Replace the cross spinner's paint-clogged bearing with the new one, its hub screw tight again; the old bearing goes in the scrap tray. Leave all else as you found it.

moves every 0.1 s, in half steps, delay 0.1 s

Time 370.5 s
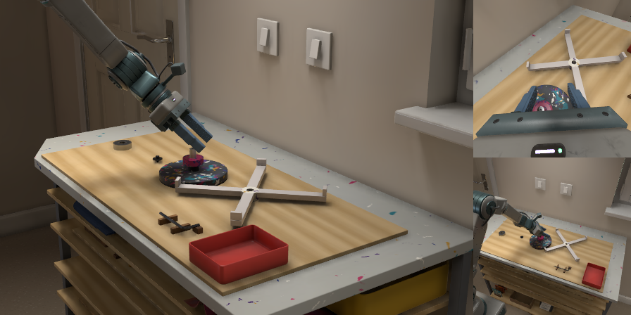C519 R482621632572568486481500402061e389521605

R477518530
R492514512
R497502503500500500503
hold
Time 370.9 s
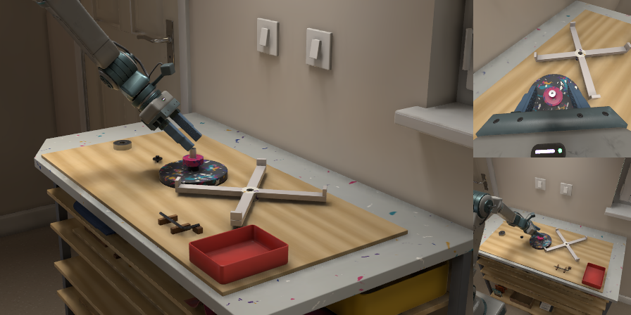C519 R478623637572568486481499402061e387521609

R500500500
hold
hold
R500522500
R500544500
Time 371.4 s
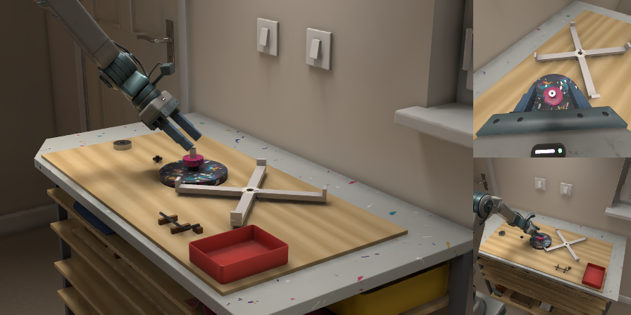C519 R478624637572568486481500402064e387521609

R500550500500500500497
R501540498
R501524498
hold
